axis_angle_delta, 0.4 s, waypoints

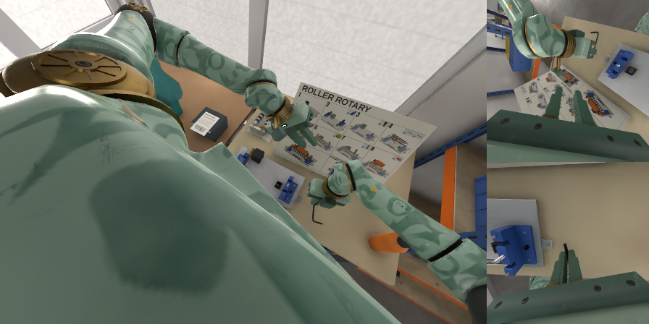R 368 11 54, -6 1 -100, 55 -83 -4, 4. L 391 149 249, 38 -64 -67, -34 57 -75, 22. Base. Head 50 62. Camera 66 50 663, 30 36 -88, 77 -64 0

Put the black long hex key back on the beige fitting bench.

right position: -0.6 -0.6 -3.2; rotation: -0.11 -0.43 0.90 9.8; gripper: 0.1
left position: 0.0 0.0 0.0
base: 0.0 0.0 0.0
